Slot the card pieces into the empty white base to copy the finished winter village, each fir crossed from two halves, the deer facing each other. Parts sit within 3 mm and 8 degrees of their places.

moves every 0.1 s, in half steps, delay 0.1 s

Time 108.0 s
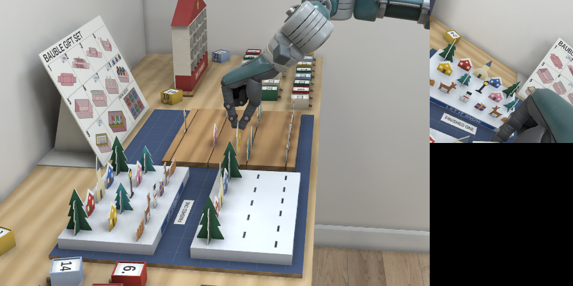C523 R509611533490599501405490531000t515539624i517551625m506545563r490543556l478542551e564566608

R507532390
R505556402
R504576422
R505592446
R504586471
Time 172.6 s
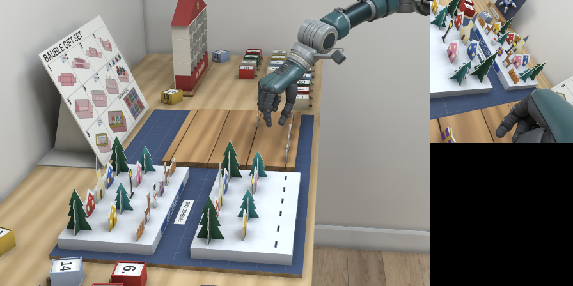C523 R533637607488599494413487452010t515529624i515565625m507544574r490541566l478539559e622575669

R541514609500566497500e582508515
R541514609498568499500
R539516605498566499500
R537518601500562497500
R530516584501552498500
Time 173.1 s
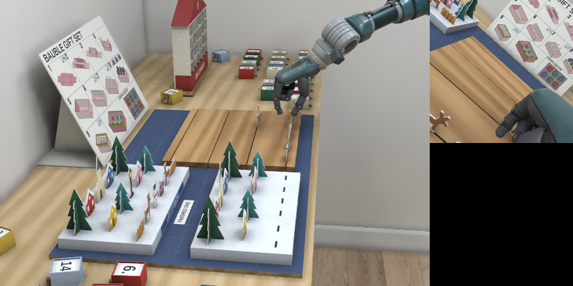C523 R542642634488599499401488506010t515529624i515565625m507544574r490541566l478539559e643578673

R523516562500540500500
R516514537500524500500
hold
hold
hold
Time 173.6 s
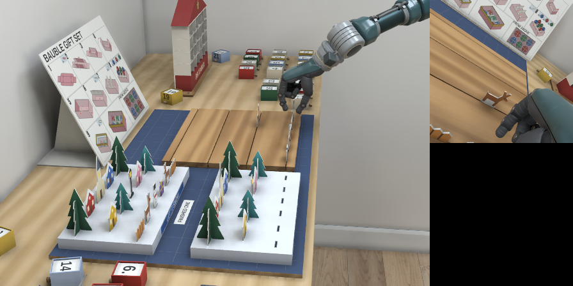C523 R546645647489599502405489530010t515529624i515565625m507544574r490541566l478539559e649578673

R503514497t500502500i500498500
R503528497502502501500t499504500i500496500
R501532498i500495500
R500522497t500504500i501495500
R501512498t500504500i500495500
R503506497t500504500i500495500
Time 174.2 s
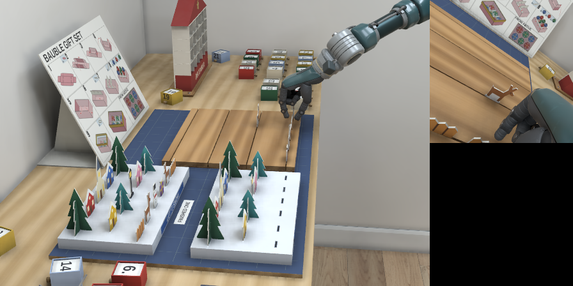C523 R546650647489599503406488531004t515533624i516560625m507544574r490541566l478539559e647579673

Rt500504500i500495500
Rt500504500i501495500
Rt500504500i501495500
Rt500504500
Rt500502499i500496498
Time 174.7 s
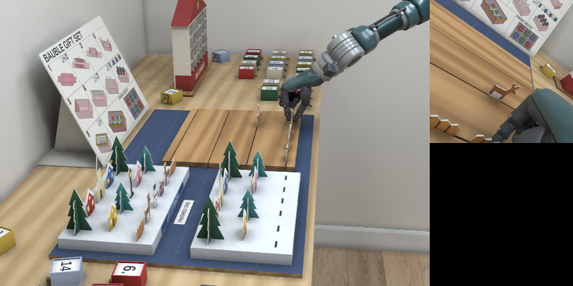C523 R546651646489599503406488531000t515539624i517554626m507544574r490541566l478539559e647579673

R501498498t501507497i501493497m500500498r500500499l501500499
R501496498t502511496i502491496m500500497r500500497l501500497
R503488497i501493497m500500497
R503470497m500500497r500500497l501500497
R502448489t501511496m500500497r500500497l501501498
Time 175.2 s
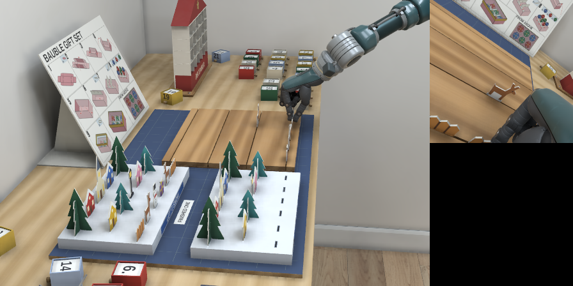C523 R546650647489599502406488531000t515538624i517550625m507544571r490541563l479539557e647579673

R497428473m500500497l501501498
R493426447m500500497r500500497l500500498
R487436417
R484456393i501495498m500500497r500501497l500500498
R481474384
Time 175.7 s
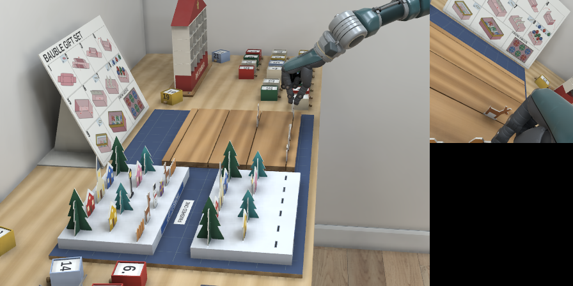C523 R545635637488599503406488531000t515538624i517549625m507544567r490540559l479539554e644578673

R483490382m500500497l500501498
R484498381t502511497m500501498r499501498
R483504379
R483506379
R481508381r500501499l500501500
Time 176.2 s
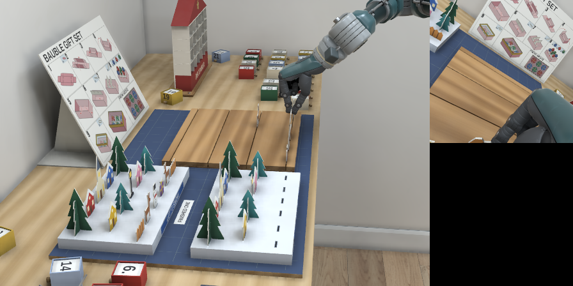C523 R541632608489599502406488531000t515538625i517549625m507545563r490542556l479540551e617577668

R484508381
R484508381
R484508381
R481508381
R483508382e404460396
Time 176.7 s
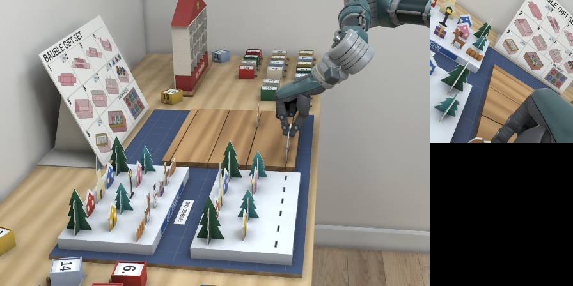C523 R536635579489599502406489531000t515538625i517549625m507545563r490543556l478541551e588581650

R484508381e414456391
R481504381e428478388
R484510381e442518392
R483506382t503512496i501496498e452516390
R483508382e460516387
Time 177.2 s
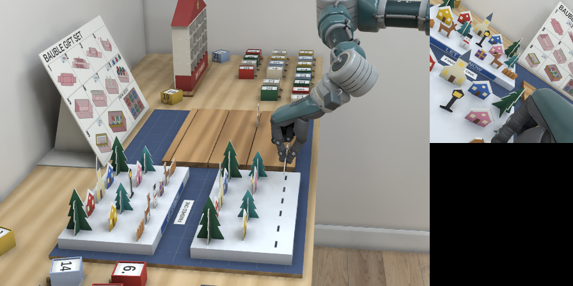C523 R532637549489599502406489531000t515538625i517549625m507545563r490543556l478541551e568578623

R484508381e469516386
R484510381e477516385
R484508381
R483512385500498503500e496544391
R483512391e507566397
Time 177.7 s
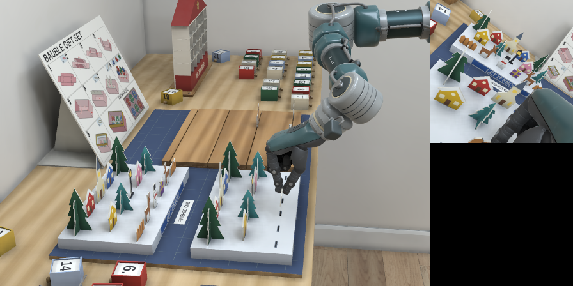C523 R528639519489599502406489531000t515538625i518549625m507545563r490543556l478541551e561582593

R488518410e511556414
R491520437
R496516465
hold
R501502498
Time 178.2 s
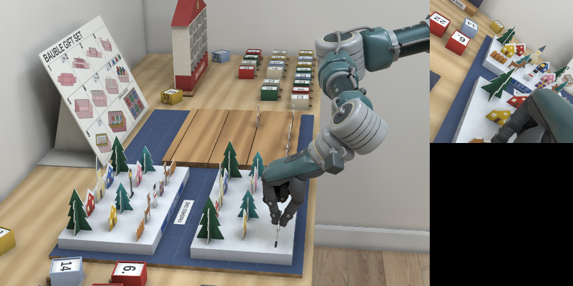C523 R525643499489599502406488531000t515538625i518549625m507545563r490543556l478541551e563592574

hold
hold
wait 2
R502500501
R502500504
hold
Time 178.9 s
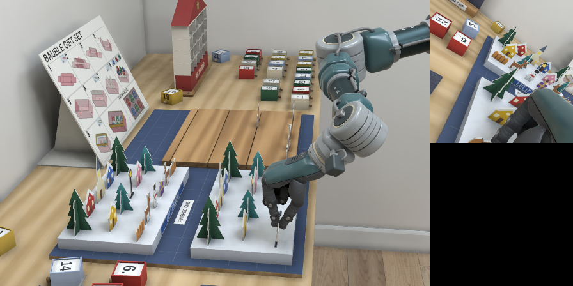C523 R525644499488599502406488531000t515538625i518549625m507545563r490543556l478541551e563592574

hold
hold
R497506500499504489500
R492512501496506480500
R493510499496504483500
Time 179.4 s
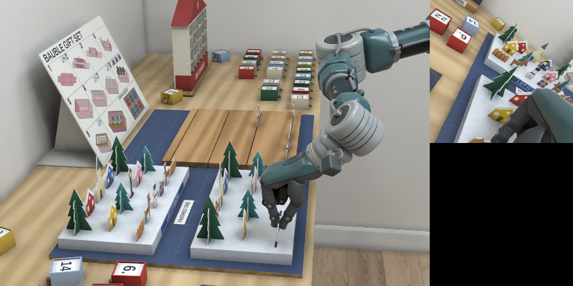C523 R525645499493600502406493532000t515538625i518549625m507545563r490543556l478541551e563592574

hold
R503498500
hold
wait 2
R500498500500502500500
R500500500
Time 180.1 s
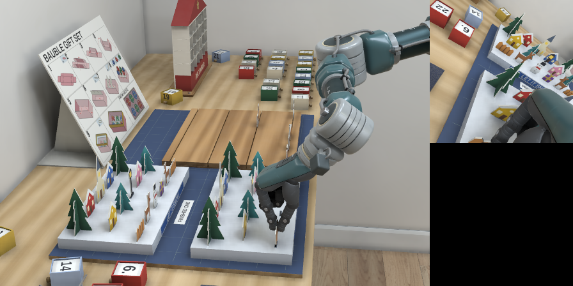C523 R524646499498600500406498533000t515538625i518550625m507545563r490543556l478541551e563593574

R502504501
R503510500
R503514500
R503516500
R503514500
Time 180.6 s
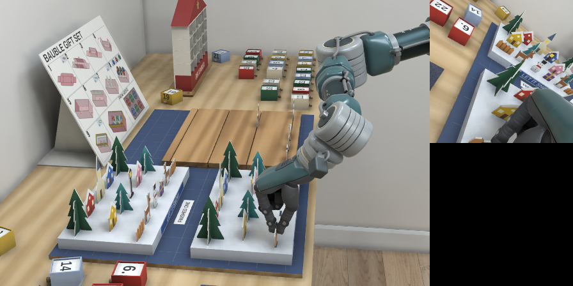C523 R524647499498600500406498534000t515538624i518550625m507545563r490543556l478541551e563594574

hold
hold
hold
Rt502509497i500497499
Rt501503499i500499500
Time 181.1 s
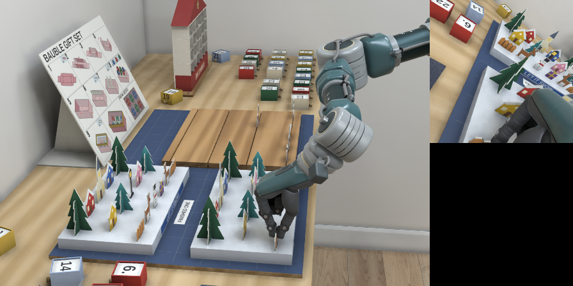C523 R524649499498600500406498534000t515538624i518550625m507545563r490543556l478541551e564595574

Rt500499500i500501500
Rt500499500i500501500
Rt500498500i500502501
Rt500498500
Rt501495499i499509501m500499502r500499501l500499501
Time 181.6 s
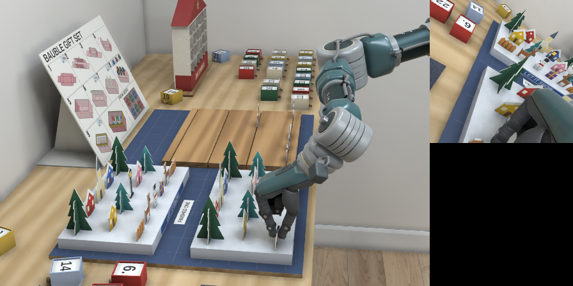C523 R524649499498600500406498534000t515535625i517550625m507545563r490543556l478541551e564595574

Rt500490499i498516500m500499505r500499502l500499504
R502490501t500492500i498514500m500498507r500498506l500499503
R503474500t500497500i499508498m500499507r500499504l501499506
R502456510t500502500i499503499m500500505l501499504
R504442532t500503500i499500500r500500502l501499504e490468536
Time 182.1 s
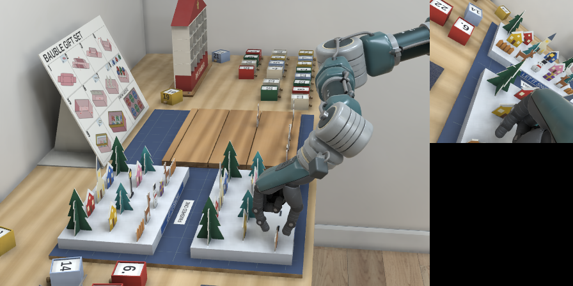C523 R524646499498600500406498534012t515527624i516564625m507543571r490541561l478540556e563594574

R502442565m500500502e488468566
R503456592500500503500r500500502e491474593
R504474612r500500502e498486609
R504486617r500500502e507494617
R503492619502498501500r500500502e516496617
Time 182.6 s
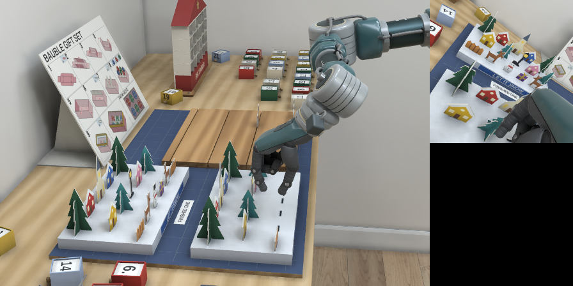C523 R524636519496600500406496534010t515529624i515564626m507543574r490541564l479539559e561588591

R504498617r500500502e524496616
R504498617e533498615
R504500617502500501500e539496611
R504500617e548496607
R504500617502500501500e556494606
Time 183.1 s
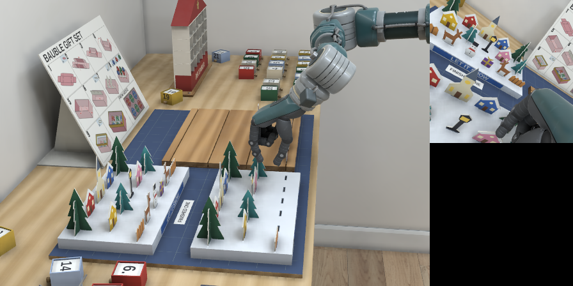C523 R524635549495600501406495533010t515529624i515564626m507543574r490540566l479539559e568587620

R504500615e563494602
R504500615502500501500e570494597
R504500615e575490591
R503500616500500503500e583490587
R503500616e587488580
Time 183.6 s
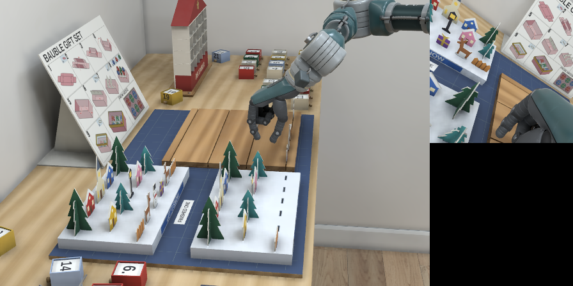C523 R524635579494600501406494533010t515529624i515564626m507543574r490540566l479539559e584585645

R504500617502498501500
R506498616502498501500
R503498616502500504500
R503500616
R503500616
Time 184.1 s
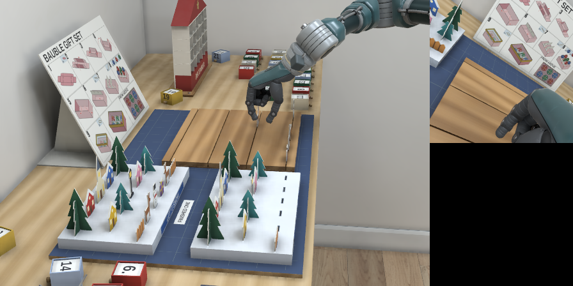C523 R524635609491600502406491532010t515529624i515564626m507543574r490540566l479539559e605583662

R504498617e580486532
R506500616500498503500e576484526
R506502613
R505506607
R503508592502500501500
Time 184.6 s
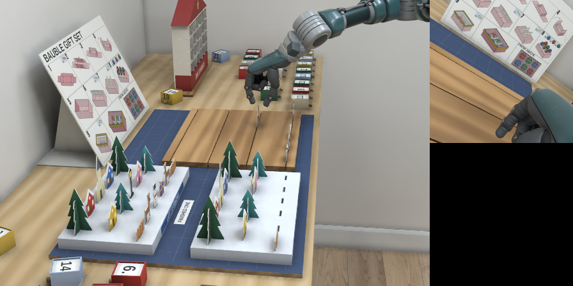C523 R524636639490599502405490531010t515529624i515564626m507543574r490540566l479539559e625581670

R501510569
R500508543
R503504518
hold
hold
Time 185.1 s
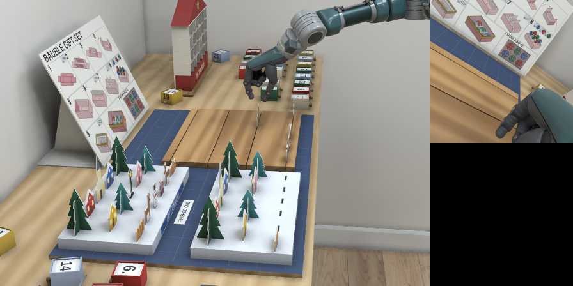C523 R524638652490599502405489531010t515529624i515564626m507543574r490540566l479539559e631581671

hold
hold
hold
R501498496
R500498494
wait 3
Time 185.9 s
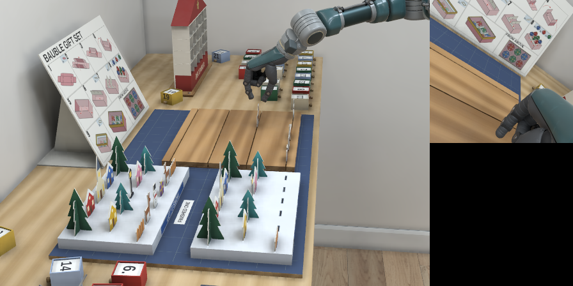C523 R524638651490599503405489531010t515529624i515564626m507543574r490540566l479539559e631581671

R504518498t500505500i501494500
R504534498500500503500
R503540497i501494500
R503528497t500504500i501494500
R503514497t500504500i501495500
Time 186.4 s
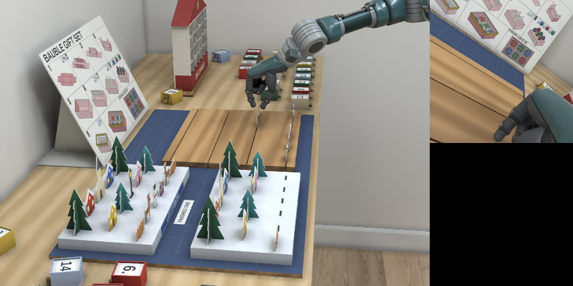C523 R524644651488599502406488531002t515534624i516558626m507543574r490540566l479539559e631582671

R503506497t500504500i501494500
R501500498t500504500i500495499
Rt500504500
Rt500501499
Rt500505498i501494498r500500499
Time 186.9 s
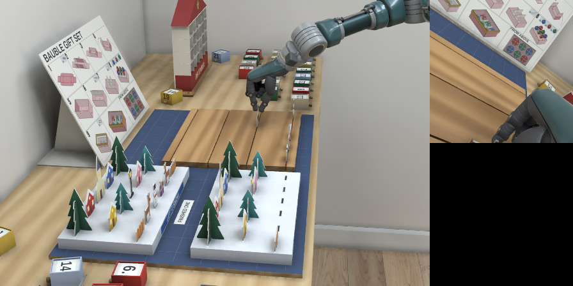C523 R524646651488599502406488531000t515538625i516552626m507543574r490540566l479539559e630583671

Rt501509496i502489496m500500497r500500497l501500497
Rt501510497
R503496497m500500497r500500497
R501488496m500500497r500500497l501500497
R502474494m500500497
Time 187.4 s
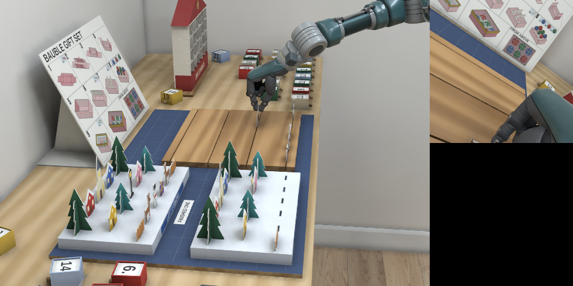C523 R524645651488599502406488531000t515539624i517551625m507543570r490540562l479539556e630583671

R501466474m500500497r500500497
R503470442m500500497r500500497l500500498
R500476411e468498494
R501482392m500500497r500501498l500501498e454500489
R500484384e442502484
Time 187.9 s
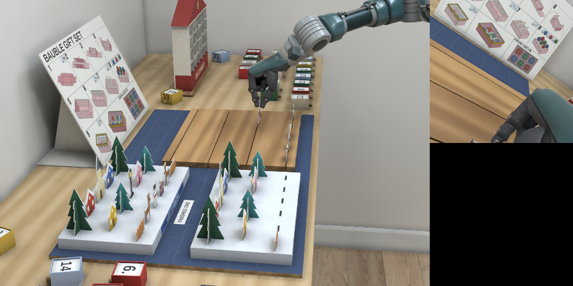C523 R524639639488599502406488531000t515539624i517551625m507543566r490540558l479539553e628582671

R503488381e438508481
R503490381m500501499r499501499l500501499e433510477
R503492381498500499500e424510469
R501490382e421510463
R501490382m500501499r500501499l500501500e417506458
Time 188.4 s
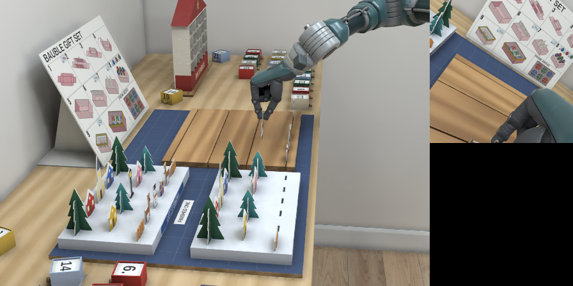C523 R525636610489599502406489531000t515539624i517551625m507544563r490542557l479541551e612583665

R501490382
R501490382
R503488384
R503490384e418504427
R501490382e419498417
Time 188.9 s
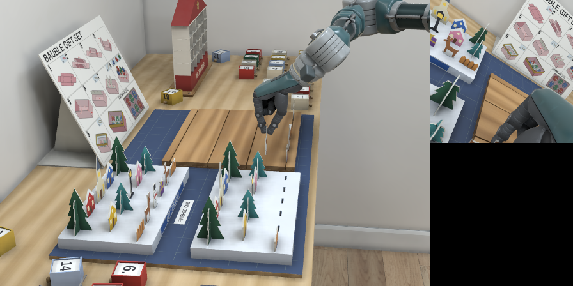C523 R525634581489599502406489531000t515539624i517551625m507545563r490542556l478542551e590586652

R501490382
R503492381
R504492382
R501492382e444502396
R501492382e451496394
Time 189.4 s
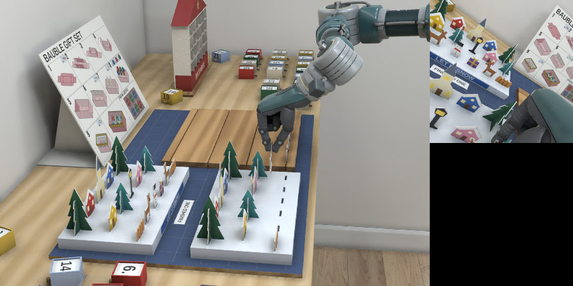C523 R526632552489599502406489531000t515539624i517551625m507545563r490542556l478542551e572587629

R501494382e459500391
R503500384e468504390
R502508388
R502520396
R502528418
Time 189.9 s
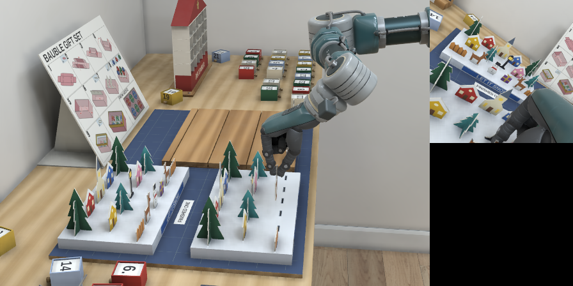C523 R526632523489599502406489531000t515539624i517551625m507545563r490542556l478542551e562587601

R503536450
R503530479
R501518496
hold
hold
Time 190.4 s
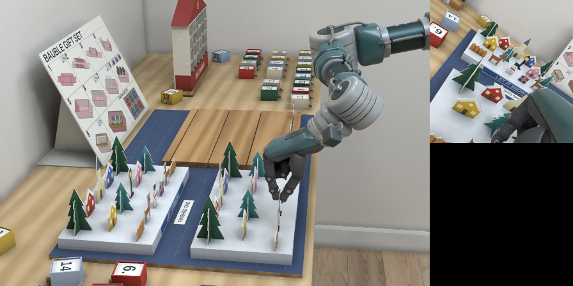C523 R527639514489599502406489531000t515539624i517551625m507545563r490542556l478542551e562592590

Rt502510497i501491497r500501499
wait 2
R503500500
hold
R502500501
hold
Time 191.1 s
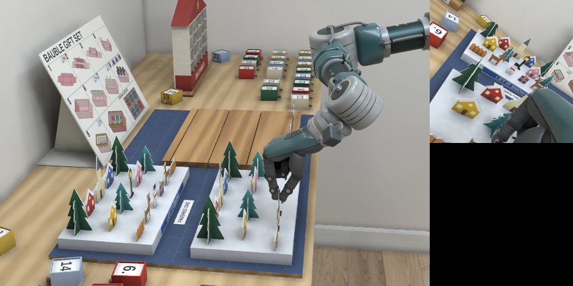C523 R527639514489599501406489531000t515539624i517551626m507545563r490543556l478542551e562592590

hold
hold
R504504498499496502500
R505510497497492503500
R504512498
R501510498
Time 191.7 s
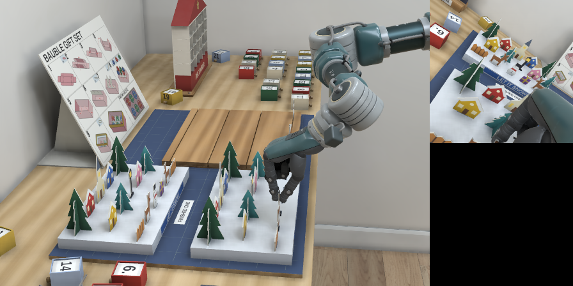C523 R527639514488599500405489529000t515539624i517551626m507545563r490543556l478542551e562592591

R501512498e503500500
R501514498
R504514498
R504514498
R501508498
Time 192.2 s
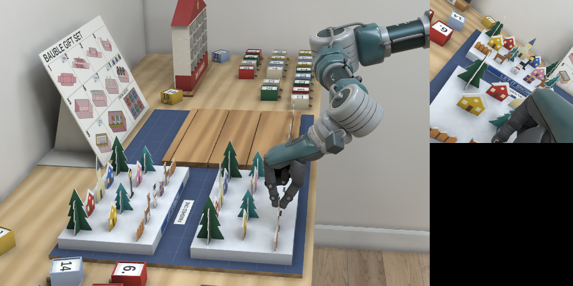C523 R527643514488599500405489528000t515539624i517551626m507545563r490543556l478542551e563593591

hold
hold
hold
Rt501504498i501495498
R503498500t500501500i500499500
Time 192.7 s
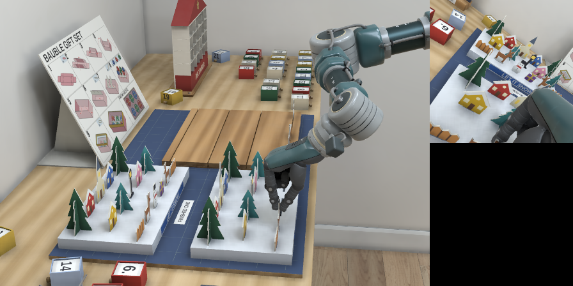C523 R527644514488599500405489528000t515539624i517551626m507545563r490543556l478542551e563594591

Rt500499500i500501500
Rt500499500i500502500
Rt500498500i500502500
Rt500497500i499503500
Rt500492500i498510500m500499504r500498504l500499501
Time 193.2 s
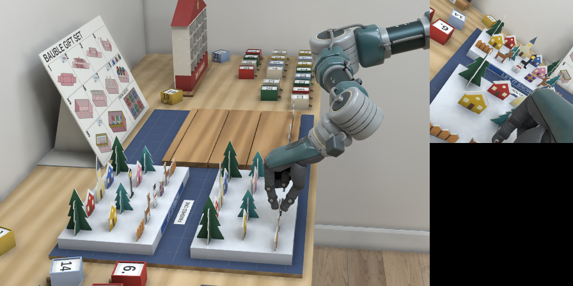C523 R527644514488599500405489528000t515537624i517554626m507545563r490543556l478542551e563594591

Ri499510500l501498505
R501492498m500499508r500498507l500499504
R501476498m499500505l500499503
R504462511m499501504r500500504l500500502
R510460538m500500502r500500502
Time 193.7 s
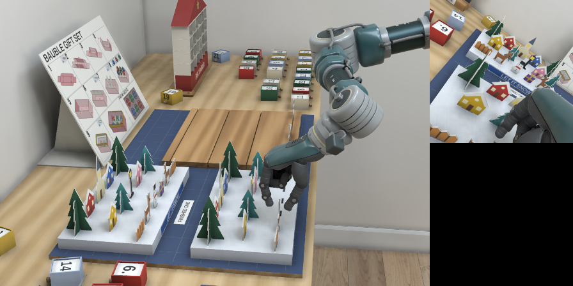C523 R527642514488599500405489528009t515529624i515564626m507544570r490540563l478540555e562593591

R514470570m500500502r500500502l500500502e504478569
R517482597m500500502
R518492611m500500502l500500502
R520498615501500498500r500500501
R521498613l501500501e539490611
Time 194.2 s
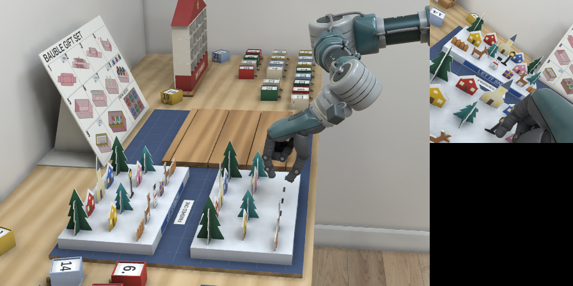C523 R530636532488599500405488528010t515529624i515564626m506544573r490541565l478540558e565589609

R521498610m500500501e548488610
R521500610503502500500l501499501e555486605
R520502612
R520500612
R521500613
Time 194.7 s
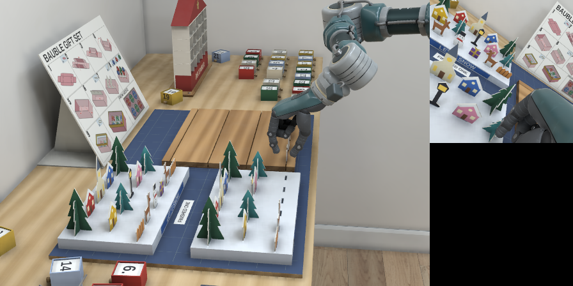C523 R534636561488599501405488528010t515529624i515564626m506544574r490540566l479539560e577587636

R522500612e595484595
R520502612500502500500e601480588
R518500611
R520500612
R521500610501502498500
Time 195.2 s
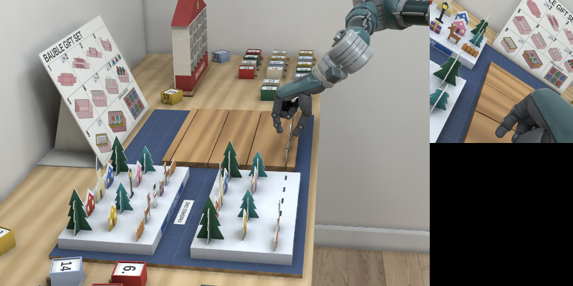C523 R538636590488599501405488529010t515529624i515564626m506544574r490540566l479539560e601584659

R521500610
R520500612
R520500612
R520500612
R520500612
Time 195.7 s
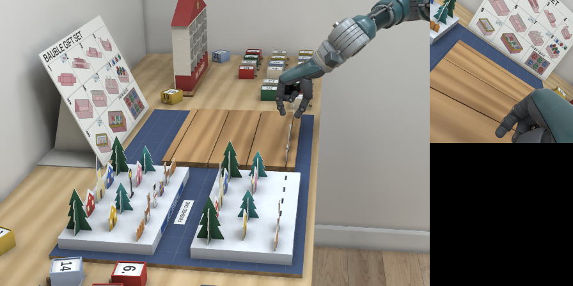C523 R542636619489599502405489530010t515529624i515564626m506544574r490540566l479539560e629581671

R520500612500502500500
R520500612
R519502609
R519504604
R516508588
